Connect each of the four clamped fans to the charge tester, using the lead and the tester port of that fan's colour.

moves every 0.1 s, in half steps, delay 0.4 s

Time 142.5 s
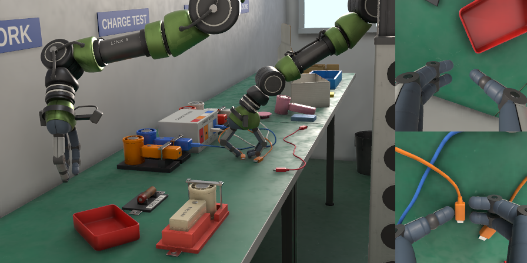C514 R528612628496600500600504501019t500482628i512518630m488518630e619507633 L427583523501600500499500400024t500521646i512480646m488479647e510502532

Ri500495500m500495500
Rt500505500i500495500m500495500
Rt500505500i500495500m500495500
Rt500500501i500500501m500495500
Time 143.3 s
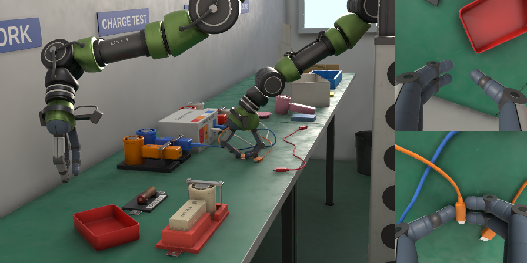C514 R528612628495600500600505501011t500485629i512513631m488512631e619507633 L427583523501600500499500400024t500521646i512480646m488479647e510502532

hold
Rt500506498
hold
hold
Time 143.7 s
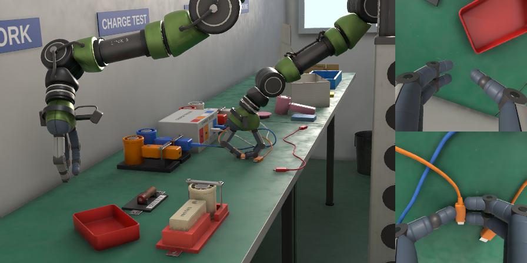C514 R528612628496600500600504501009t500486628i512512629m488511629e619507633 L428583523501600500499500400024t500521646i512480646m488479647e510502532

R502482501
R504466500
R502450501500504500500
R504446500500510500500
R503448499501524498500
R500450496501536498500
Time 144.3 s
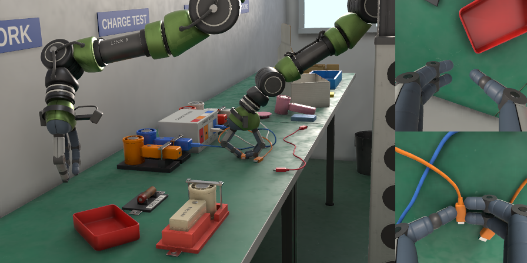C514 R528611628496600500600504501009t500486628i512513630m488512630e619507633 L427583523501600500499500400024t500521646i512480646m488479647e510502532

R489458490501546498500
R479466483500550500500
R469474476500552500500
R467482471500552500500
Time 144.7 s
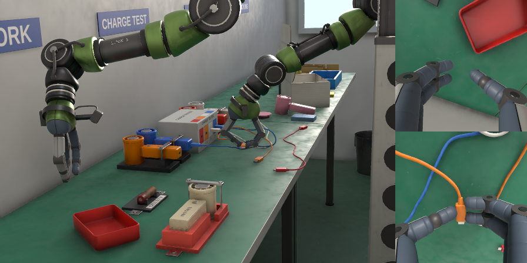C514 R529603628496600500600504493009t500486628i512513630m488512630e623506634 L428583523501600500499500400024t500521646i512480646m488479647e510502532

R465488468500552500500
R465494468500552500500
R465496468500552500500
R465498468500552500500t500503499i500497499m500497499
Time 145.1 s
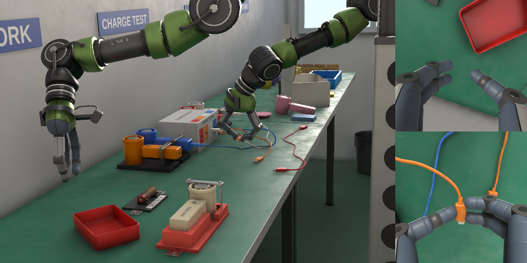C514 R525598625498600501594503467009t500486628i512513630m488512630e621506638 L428583523501600500499500400024t500521646i512480646m488479647e510502532

R465498468498550499500
R465500468498550499500
R465500468498550499500t500504498i500496498
R465500468498550499500
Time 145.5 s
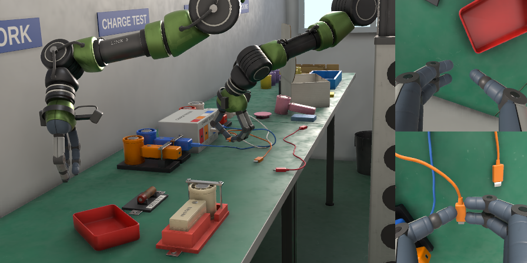C514 R519597620498600502581503441009t500486628i512513630m488512630e611509639 L427583523501600500499500400024t500521646i512480646m488479647e510502532

R465500468498550499500
R465500468498550499500
R465502468500552500500
R465502470500552500500
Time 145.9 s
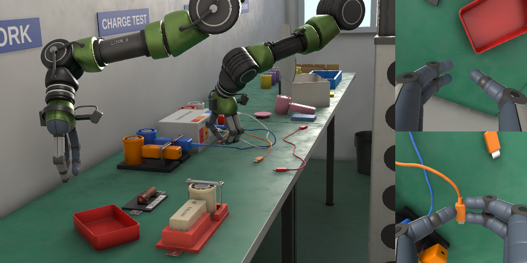C514 R513597615499600501561502420010t500486629i512513630m488512630e600511635 L427583523501600500499500400024t500521646i512480646m488479647e510502532

R463504471498550499500
R462504473498550499500
R461506475498550499500
R461506479500550500500
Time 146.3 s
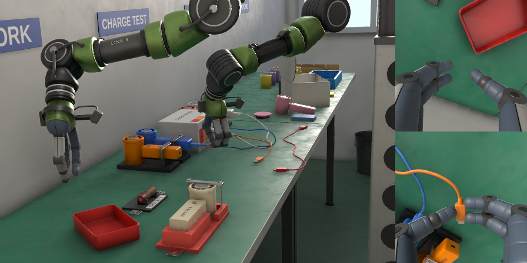C514 R507597609499600501535501406010t500486629i512513630m488512630e588512630 L427583523501600500499500400024t500521646i512480646m488479647e510502532

R459508483500550500500
R460512487497550501500
R461514494497546501500
R466516501498540499500
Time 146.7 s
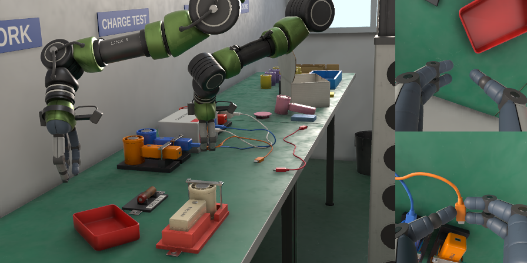C514 R501598605500600500507500400010t500486629i512513630m488512630e576511624 L427583523501600500499500400024t500521646i512480646m488479647e510502532

R478510505500526500500
hold
R499500502
hold
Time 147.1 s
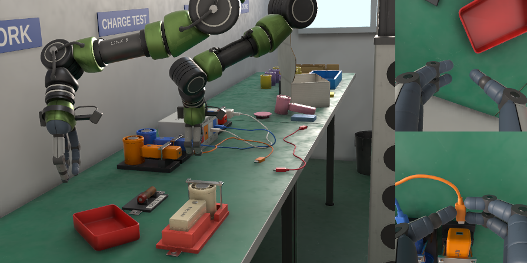C514 R494601603499600499480499402010t500486629i512513630m488512630e563507619 L427583523501600500499500400024t500521646i512480646m488479647e510502532

hold
hold
R499498502502500501500
R496496503504502500500
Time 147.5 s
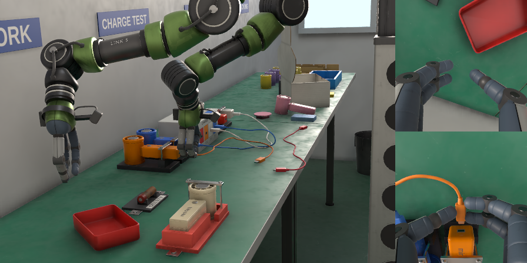C514 R492602603499600500472499404010t500486629i512513630m488512630e557505617 L427583523501600500499500400024t500521646i512480646m488479647e510502532

R494494504506502501500
R494494504506502501500
R493496505
R491496505
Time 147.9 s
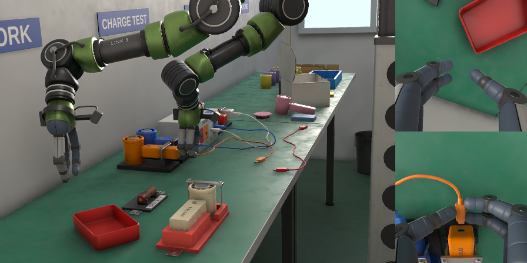C514 R491602603499600500472500404010t500486629i512513630m488512630e557505617 L427583523501600500499500400024t500521646i512480646m488479647e510502532

R491498505
R491498505
R490498506
R488498506
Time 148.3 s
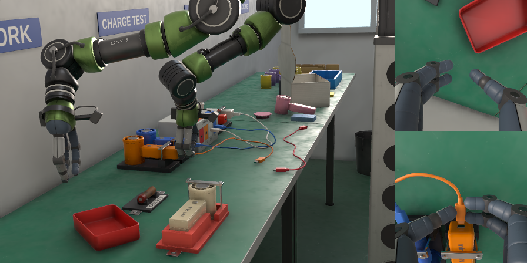C514 R490601604499600503471503404010t500486629i512513630m488512630e555504616 L427583523501600500499500400024t500521646i512480646m488479647e510502532

R490498506502500501500t500505498m500496498
R491498505t500506497i500495498m500495497
Rm500494497
Rt500506497
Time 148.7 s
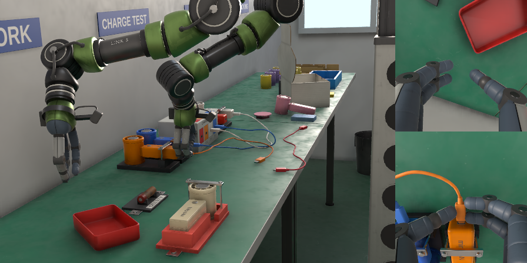C514 R489601604499600503471503404010t500486629i512513630m488512630e554503615 L428583523501600500499500400024t500521646i512480646m488479647e510502532

hold
hold
R489496504t500510494i500491496m500491495
R486496507t500514491i500488494m500488493
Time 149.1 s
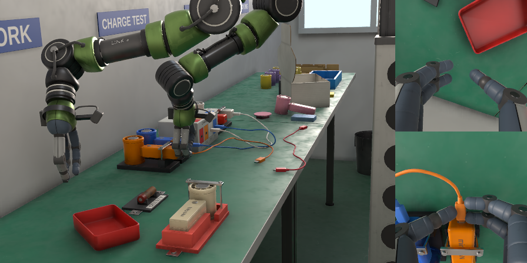C514 R488601605499600504471504404009t500486629i512513630m488512630e552503615 L428583523501600500499500400024t500521646i512480646m488479647e510502532

R483496507t500514491
R479496508i500488494
R476496508m500487492
R473496509t500514491m500488493
R471494510
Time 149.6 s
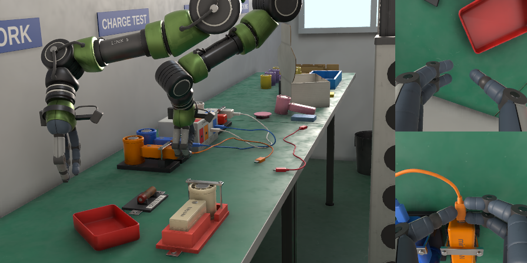C514 R488601605499600504471504404008t500487628i512512630m488512630e552503615 L428583523501600500499500400024t500521646i512480646m488479647e510502532

R468494511
hold
hold
hold
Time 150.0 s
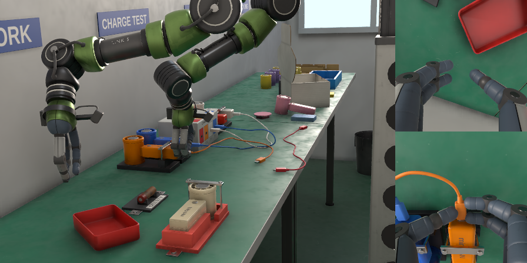C514 R487601605500600504471504404008t500487627i512512630m488512630e550502614 L428583523501600500499500400024t500521646i512480646m488479647e510502532

R478496505499502502500t500510493i500490495m500490495
R486496502t500504498i500496499m500496499
R493498501t500499500i500501500m500501500
R499498497t500498500i500502500m500502500
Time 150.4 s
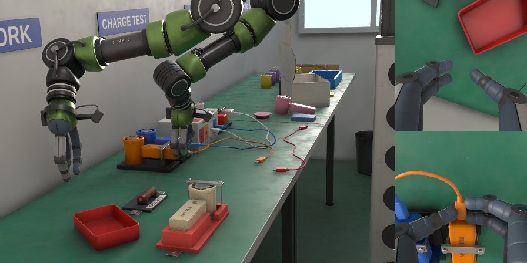C514 R487601606500600504472504404008t500488627i512512630m488513630e550501614 L428582523501600500499500400024t500521646i512480646m488479647e510502532

R501498498t500497500i500503500m500503500
R502498496t500496500i500504500m500505500
R504494497t500494501i500505500m500508501
R508490497t500496501i500504500m500509501
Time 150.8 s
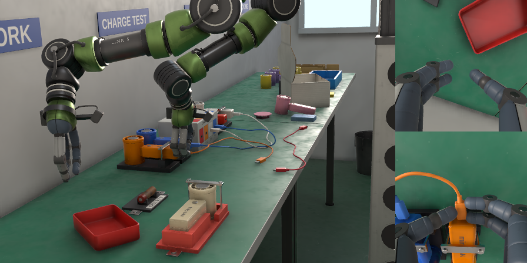C514 R487601606499600504471504404010t500486628i512513630m488513630e551502615 L428583523501600500499500400024t500521646i512480646m488479647e510502532

R520476494m500509501
R537466496500498500500t500499501m500506501
R555464500500492500500m500500501
R569468509498482499500m500498500
